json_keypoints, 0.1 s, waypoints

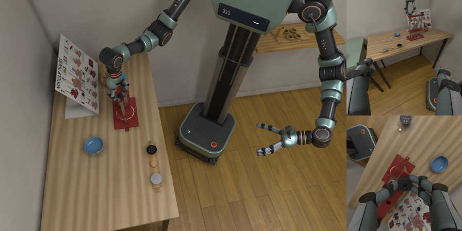R 584 -364 271, 1 0 -100, 98 -22 1, 19, tips 0 -19 145, 12 18 146, -12 17 146. L 445 301 255, 29 -86 -41, -96 -27 -11, 126, tips 0 75 145, 12 -74 147, -12 -74 147. Base. Camera 1066 151 1152, -49 -23 -84, -49 87 5
{"right": {"points": [583.4, -364.7, 391.2, 565.2, -360.1, 271.1, 603.4, -368.7, 271.3], "thumb": [0.0, -18.6, 144.7], "index": [11.5, 18.0, 146.2], "middle": [-11.5, 17.5, 146.5]}, "left": {"points": [409.8, 404.7, 304.0, 375.0, 281.5, 246.2, 514.7, 320.9, 262.8], "thumb": [0.0, 75.1, 145.4], "index": [11.5, -74.1, 146.5], "middle": [-11.5, -74.1, 146.5]}, "base": [0.0, 0.0, 0.000]}

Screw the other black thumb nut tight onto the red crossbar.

{"right": {"points": [583.7, -363.4, 391.3, 578.3, -351.9, 271.3, 589.3, -374.8, 271.3], "thumb": [0.0, 5.7, 133.2], "index": [11.5, -0.4, 139.2], "middle": [-11.5, -3.4, 138.2]}, "left": {"points": [409.8, 404.9, 303.9, 375.0, 281.7, 246.1, 514.7, 321.1, 262.7]}, "base": [0.9, -0.1, 0.000]}
